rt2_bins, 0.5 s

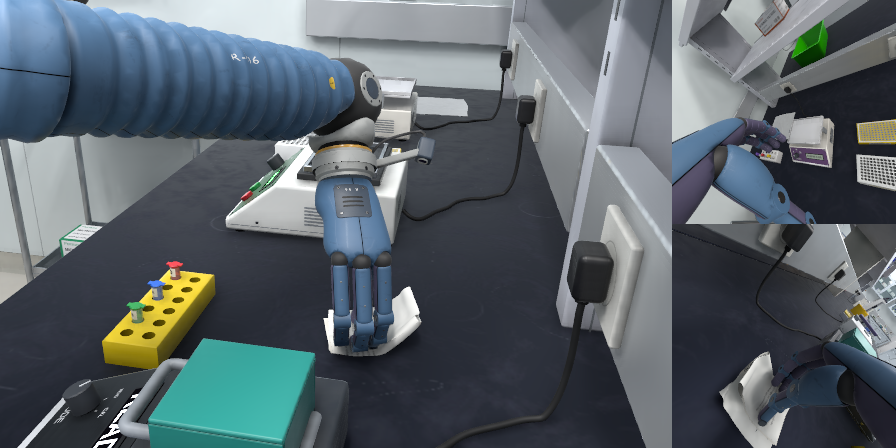R 582 -744 16, 1 2 -100, -45 -89 -2, 32, tips 15 17 144, 23 65 142, 6 64 142, -10 63 137. L 843 -83 374, 0 0 -100, -100 0 0, 116, tips 15 27 139, 23 -111 142, 6 -111 142, -10 -112 137. Camera 239 -1185 373, 52 75 -40, 83 -56 2

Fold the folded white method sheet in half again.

0 130 120 157 128 128 128 165 127 123 128 128 133 128 128 133 128 128 133 128 128 128 128 128 128 128 0 128 128 128 128 128 128 128 128 128 128 128 128
